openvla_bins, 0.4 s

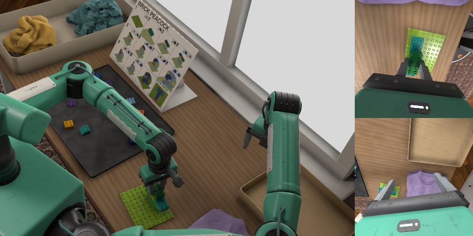R 257 110 1236, -10 68 72, 81 48 -34, 110. L -68 229 1343, -10 68 72, -87 29 -40, 31. Camera 1225, 10 -68 -73

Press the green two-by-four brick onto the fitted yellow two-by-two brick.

128 128 128 128 128 128 255 127 135 135 128 128 128 0
